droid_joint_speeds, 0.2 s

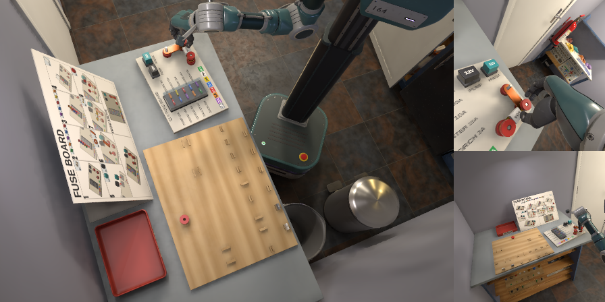R joints -12 -1 58 119 -22 -92 54, 146 -528 64, -2 0 -100, -42 -91 1, 33, tips 15 23 125, 24 71 126, 7 71 126, -10 41 65, -22 39 59. Torso joints 872. Base. Camera 796 -244 1045, -32 -2 -95, -31 95 8

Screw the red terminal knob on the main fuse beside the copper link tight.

[-0.87, 0.06, 0.01, 0.22, 1.39, 0.92, -1.06, 0.65, 0.000, 0.000, 0.000, 0.000, -0.007, 0.000, 0.000, 0.000, 0.000, -0.001, -0.006, 0.006, 0.000, 0.000, 0.000, -0.006, 0.000, 0.000, 0.00]
